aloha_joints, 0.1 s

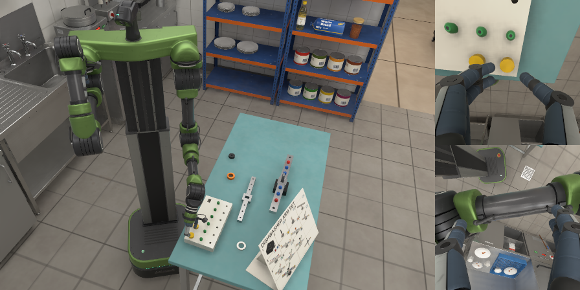R joints -4 81 128 -3 110 2, 253 -202 1659, 0 0 -100, 100 0 0, 126, tips 0 -75 146, 12 74 147, -12 74 147. L joints -1 -5 95 22 -55 145, 487 178 944, 0 0 -100, 87 -49 0, 38, tips 0 28 145, 12 -27 147, -12 -27 147. Torso joints 844. Base. Camera 1488 93 2451, -72 15 -68, 17 98 3
[-0.025, -0.093, 1.655, 0.379, -0.963, 2.528, 0.30, 0.000, 0.028, 0.145, 0.012, -0.027, 0.147, -0.012, -0.027, 0.147, -0.076, 1.417, 2.242, -0.052, 1.928, 0.040, 1.00, 0.000, -0.075, 0.146, 0.012, 0.074, 0.147, -0.012, 0.074, 0.147, 0.844, 0.000, 0.000, 0.000]

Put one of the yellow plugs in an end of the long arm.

[-0.023, -0.090, 1.642, 0.384, -0.953, 2.522, 0.30, 0.000, 0.027, 0.146, 0.012, -0.027, 0.147, -0.012, -0.027, 0.147, -0.076, 1.416, 2.241, -0.052, 1.929, 0.040, 1.00, 0.000, -0.075, 0.146, 0.012, 0.074, 0.147, -0.012, 0.074, 0.147, 0.844, 0.000, 0.000, 0.000]
